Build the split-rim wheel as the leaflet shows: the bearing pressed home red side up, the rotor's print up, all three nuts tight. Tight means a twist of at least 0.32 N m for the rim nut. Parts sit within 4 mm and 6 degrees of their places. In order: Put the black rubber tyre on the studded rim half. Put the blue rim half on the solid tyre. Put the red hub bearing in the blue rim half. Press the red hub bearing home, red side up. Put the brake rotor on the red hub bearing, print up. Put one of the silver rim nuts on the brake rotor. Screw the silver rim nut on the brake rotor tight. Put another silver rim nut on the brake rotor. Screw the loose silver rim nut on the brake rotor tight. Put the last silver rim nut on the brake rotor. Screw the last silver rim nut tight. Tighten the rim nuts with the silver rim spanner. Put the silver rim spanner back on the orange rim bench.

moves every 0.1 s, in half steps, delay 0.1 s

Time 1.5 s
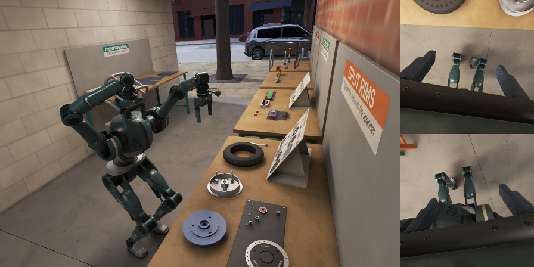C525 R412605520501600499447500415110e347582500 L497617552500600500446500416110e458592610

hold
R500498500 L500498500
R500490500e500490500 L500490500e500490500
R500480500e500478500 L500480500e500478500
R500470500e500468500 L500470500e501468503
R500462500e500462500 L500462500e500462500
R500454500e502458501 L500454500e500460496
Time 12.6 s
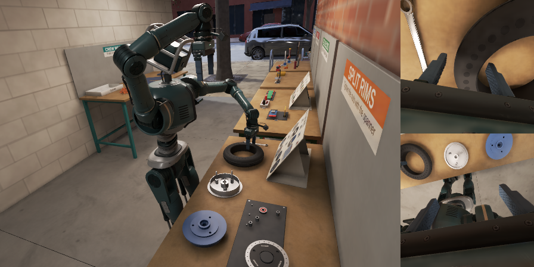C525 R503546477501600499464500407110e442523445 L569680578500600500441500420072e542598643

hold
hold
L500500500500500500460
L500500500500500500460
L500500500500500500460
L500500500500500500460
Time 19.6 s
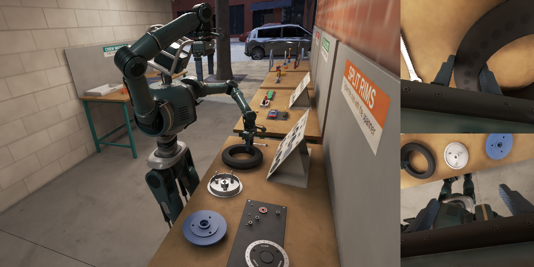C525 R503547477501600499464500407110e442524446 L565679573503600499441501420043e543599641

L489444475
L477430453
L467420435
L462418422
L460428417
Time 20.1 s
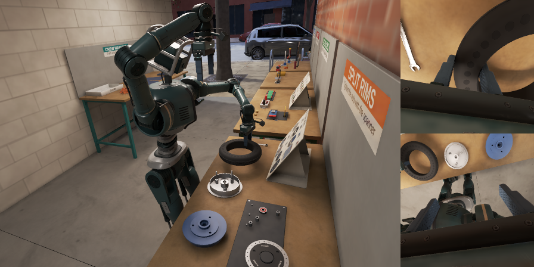C525 R503546477501600499464500407110e442524446 L559662561504600500441502420043e548594634

L454444410e534482432
L452460405e534486419
L450476401e530494413
L451488402e523504409
L451492402e515508406
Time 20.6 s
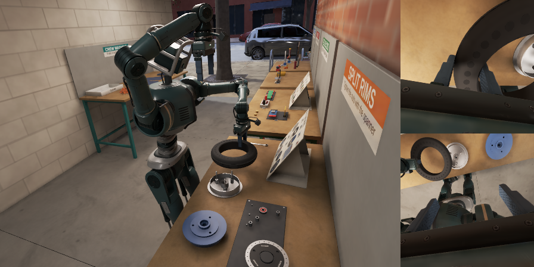C525 R503546477501600499464500407110e443524446 L546654536504600500441502419043e557592609

L451494404e508512407
L452494405e502510411
L456496413e496508420
L466494433e494504440
L477494457e495504467
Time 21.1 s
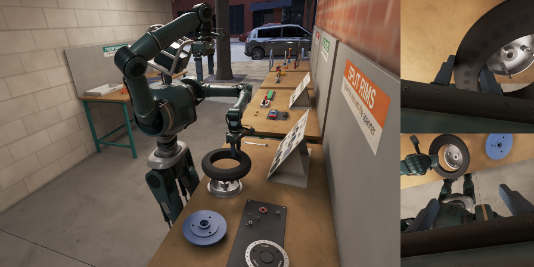C525 R503546477501600499464500407110e442524446 L534654513503600500441502420043e557593583

L490494478e499504493
Le501504507
hold
L498494499493500506500
L498496499490500507500
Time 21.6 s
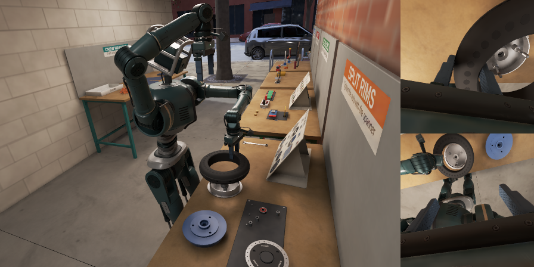C525 R503546477501600499464500407110e442524446 L533654510502600499440501420043e557593581

L498504499490500507500
L500516500490500507500
L498536499490500507500
L498552499490500509500
L497558501
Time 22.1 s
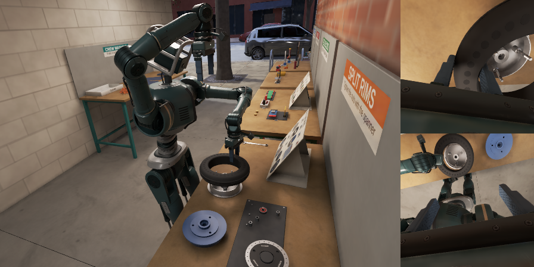C525 R503547477501600499464500407110e442524446 L533663510499600495440495420043e557599584

L498554499491500505500
L496544498
L496534498
L498526499
L498520499
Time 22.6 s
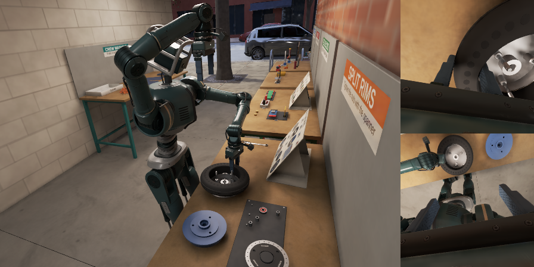C525 R503547477501600499464500407110e442524446 L533676510499600494441494420043e555606584

L499512497
L496504498
L496498498
hold
hold
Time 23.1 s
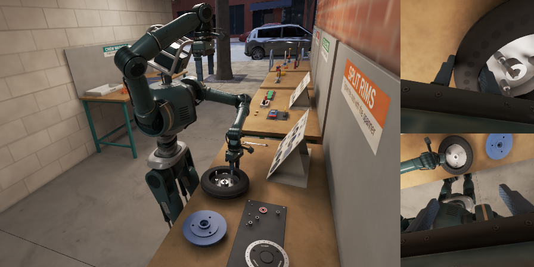C525 R503547477501600499464500407110e442524446 L533679510499600494441494420043e555608583

hold
hold
L497492497493500506500
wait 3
R500500500
R505506493500504500500
R514518484503508499500
R526534472504514500500e515520472
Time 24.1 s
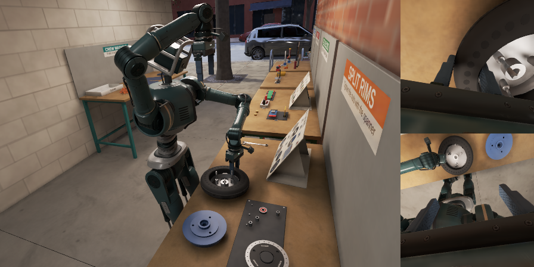C525 R504547476501600500462500408110e443525445 L533679510498600493441493420043e555608584

R536548459504522500500e522530460
R542562449504528500500e523540453
R545580439506532501500e523550449
R547596433506536501500e521560443
R545612428506542501500e517570442
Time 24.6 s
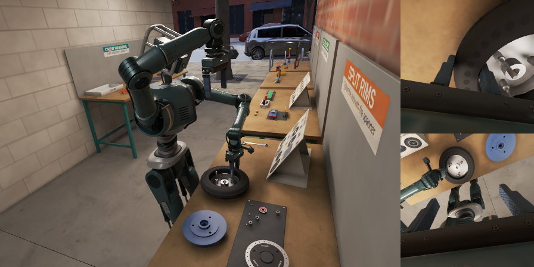C525 R515565463501600505441504420110e449537432 L533679510498600493441493420043e555608584

R539628426506546501500e511580441
R529642423504548502500e504588443
R518650425504550502500e493592447
R505658430503550503500e483594453
R487662435500550504500e473592462 L496494498
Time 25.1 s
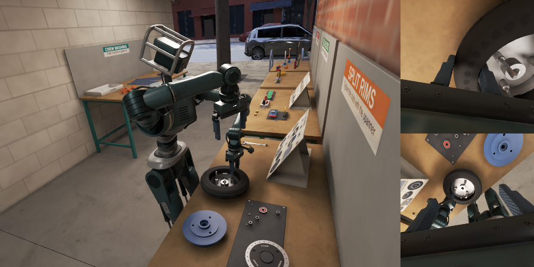C525 R523602442502600509412506453110e449560417 L533679510498600493441493420043e555608584

R473658442498550504500e461588470
R459650449497548503500e453582477
R448640455497546503500e446572485
R438628462497542503500e442562492
R435614469494538504500e443550496
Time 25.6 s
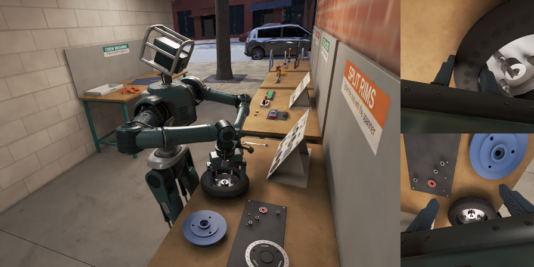C525 R513643428502600507400503496110e436581412 L533679510498600493441494420043e555608583

R434598477494534504500e447540501
R436580482495530502500e450530504
R443564486495524502500e456520505
R452548490495518502500e466512507
R463534495497514503500e475508507
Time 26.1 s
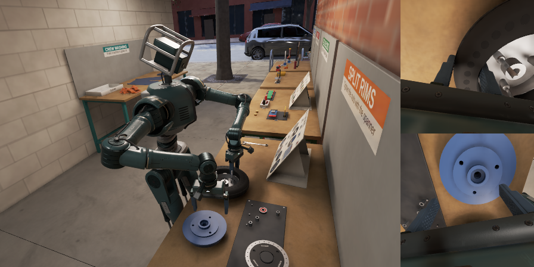C525 R496667422501600501403500524110e424589413 L533679510498600493441494420043e555608583

R475522498497508501500e485506504
R487510499500504500500e490502502
Re497500501
hold
hold
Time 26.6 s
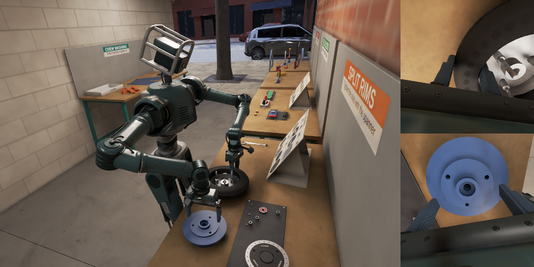C525 R492671422500600500404500530110e421589414 L533679510498600493441494420043e555608583

L498498499500500500517
hold
L500496500
L501498503
L499488502
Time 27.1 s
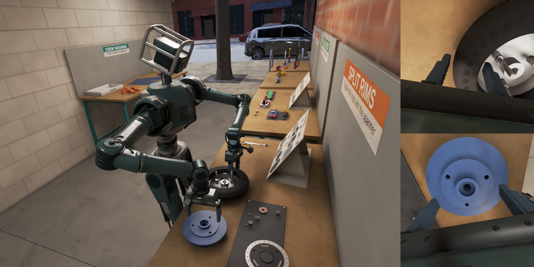C525 R492671422500600500404500530110e422589414 L533678509499600494441494420060e555607583

L499472502500502500500
L500448509499510497500
R500500500500500500460 L501428518494522493540
R500506500500500500460 L498414534488542488540
R498512499500500500462 L495408550483562484540
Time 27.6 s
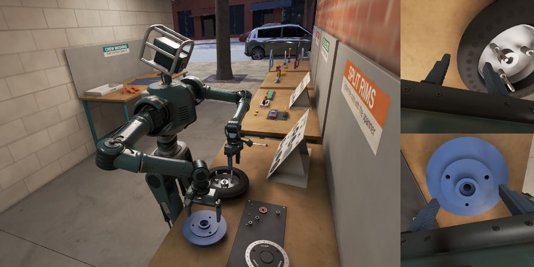C525 R492671422500600500404500529100e422589414 L532665512502599490431494428066e558598589

R498520499 L492406558479574482539
R500526500 L490406561476580485500
R500528500 L489408561474582489500
R500526500 L488414558475576493500
R500520500 L488434543482558496500e470478594
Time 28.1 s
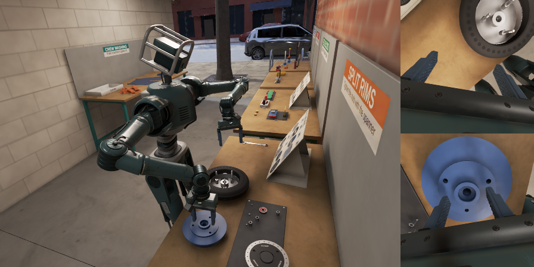C525 R491677421500600500404500529066e424590413 L530640529503594467400500491110e555586620

R498514499500500500460 L492456527487538499500e475484561
R501506498500500500460 L497478512494518499500
R501502498500500500460
R500500500500500500460
R500500500500500500460
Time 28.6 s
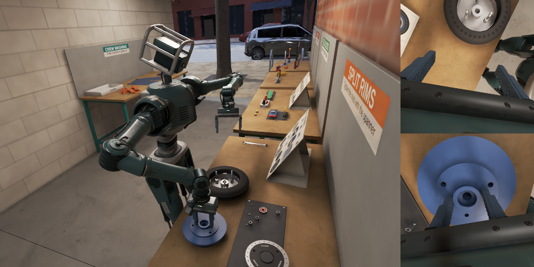C525 R491680421500600500404500529048e425590413 L528632534496591460401503515110e551584628

R500500500500500500490
R500500500500500500490
R500500500500500500490
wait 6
L502502501
hold
L502500501
hold
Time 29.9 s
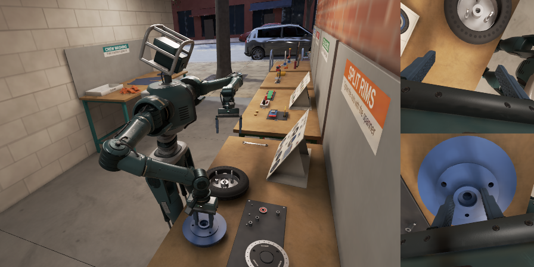C525 R491680421500600500404500529048e425590413 L529632534496592460401502515110e551584628

hold
R500490500
R501478503500498500500
R508458517498488499500
R512444536500474500500 L499500502
R524430565500456500500
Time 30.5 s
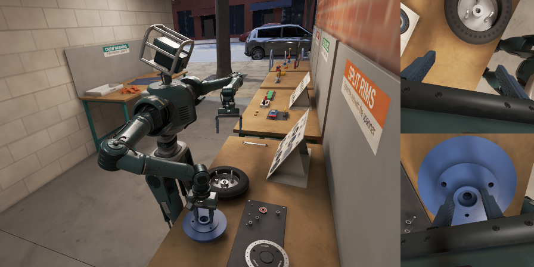C525 R493672425500600500402500520048e424589413 L529632534496592460401502515110e551584629

R531430588500440500500
R537440604500430500500
R540452612500426500500
R541466614500428500500
R542478619503428499500
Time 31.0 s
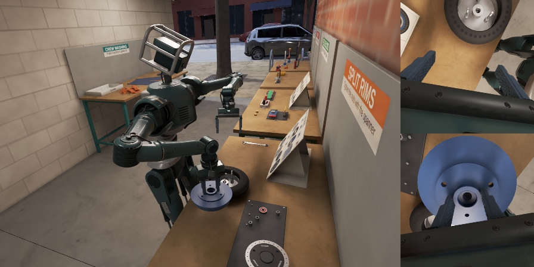C525 R503658452500600499409499458048e443586412 L529632534496592460401502515110e551584629

R543488622503428499500e630486522
R544494622500428500500e640482535
R542496619500430500500e634488548
R538496611503434499500e618496559
R531498584503450499500e587500551
